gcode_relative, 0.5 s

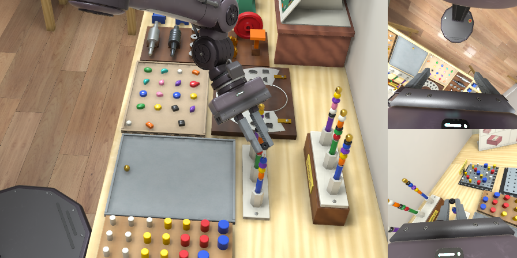R 530 -572 185, 15 -79 -59, -98 -5 -19, 14. L 304 -52 413, 0 0 -100, 0 100 0, 110. Base. Camera 85 -1170 922, 32 65 -69, 90 -43 2

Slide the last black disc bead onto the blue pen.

T1 G91 G1 X-1.0 Y2.6 Z-2.4 A-10.7 B7.7 C14.6 S9.9
